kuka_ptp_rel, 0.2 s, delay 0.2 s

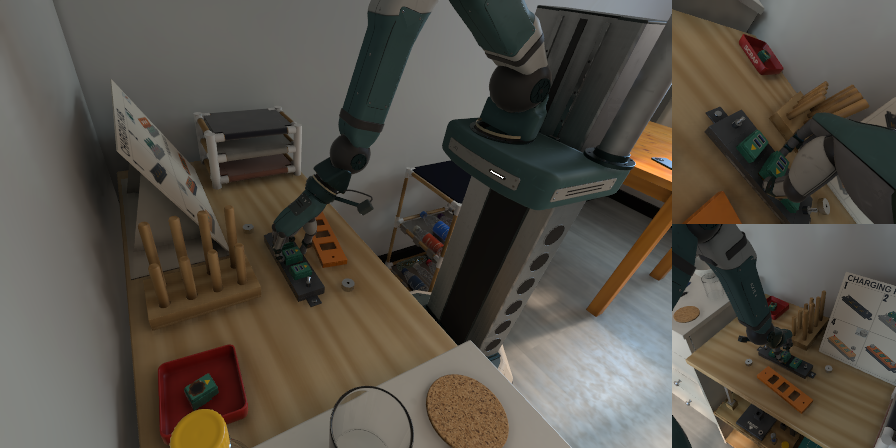R joints -1 43 123 -25 -12, 557 16 817, 4 -13 -99, 98 18 2, 22, tips 16 19 124, 15 68 126, 7 45 65. Torso joints 655. Camera 727 548 1298, -36 -73 -58, -92 39 8

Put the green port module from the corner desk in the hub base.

PTP_REL {A1 -0.04, A2 0.04, A3 -0.02, A4 0.08, A5 0.05}
GRIP(7.3)
SET_thumb({thumb_x -1.1, thumb_y -0.9, thumb_z 1.1})
